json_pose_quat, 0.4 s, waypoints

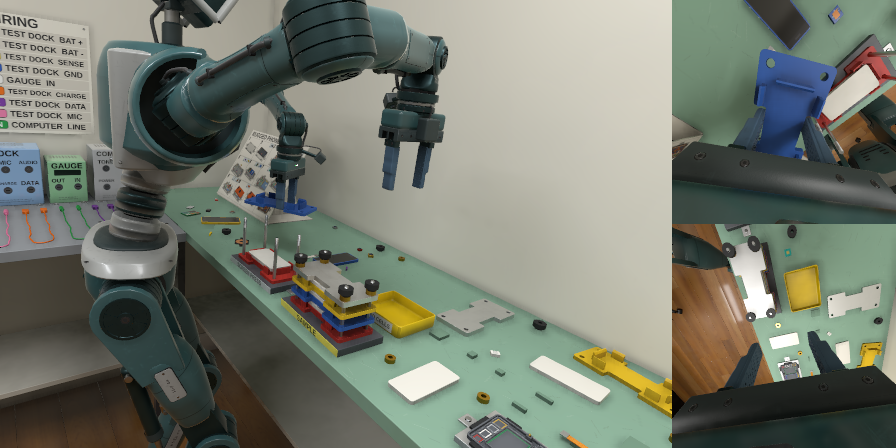R 401 -309 1132, 0 1 -100, 97 25 0, 65. L 321 136 970, 0 0 -100, -70 -72 0, 52. Base. Camera -4 -953 1269, 39 88 -29, 92 -37 11
{"right": {"position": [0.401, -0.309, 1.132], "rotation": [0.001, -0.610, -0.792, -0.003], "gripper": 0.065}, "left": {"position": [0.321, 0.136, 0.970], "rotation": [0.001, 0.926, -0.376, 0.001], "gripper": 0.052}, "base": [0.000, 0.000, 0.000]}

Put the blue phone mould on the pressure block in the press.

{"right": {"rotation": [0.003, -0.609, -0.793, -0.001]}, "left": {"position": [0.282, 0.049, 0.987], "rotation": [0.003, 0.847, -0.532, -0.001], "gripper": 0.042}, "base": [-0.001, 0.000, 0.000]}
